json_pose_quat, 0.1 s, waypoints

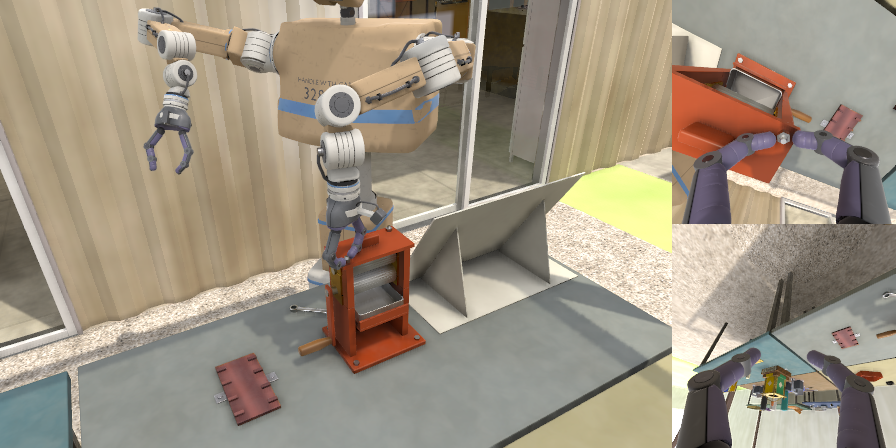R 400 -334 337, 53 7 -84, -24 97 -7, 54, tips 0 -35 146, 0 35 146. L 496 217 253, 1 0 -100, 99 -12 1, 17, tips 0 17 130, 0 -16 131. Base. Camera 1208 592 788, -76 -42 -49, -46 89 -5
{"right": {"position": [0.400, -0.334, 0.337], "rotation": [0.279, -0.127, 0.952, 0.002], "gripper": 0.054, "thumb": [0.000, -0.035, 0.146], "index": [0.000, 0.035, 0.146]}, "left": {"position": [0.496, 0.217, 0.253], "rotation": [0.003, 0.750, 0.662, 0.001], "gripper": 0.017, "thumb": [0.000, 0.017, 0.130], "index": [0.000, -0.016, 0.131]}, "base": [0.000, 0.000, 0.000]}

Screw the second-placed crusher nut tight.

{"right": {"rotation": [0.278, -0.129, 0.952, -0.002], "index": [0.000, 0.036, 0.146]}, "left": {"rotation": [0.002, 0.752, 0.660, 0.002], "gripper": 0.007, "thumb": [0.000, 0.011, 0.130], "index": [0.000, -0.011, 0.131]}, "base": [0.000, 0.000, 0.001]}
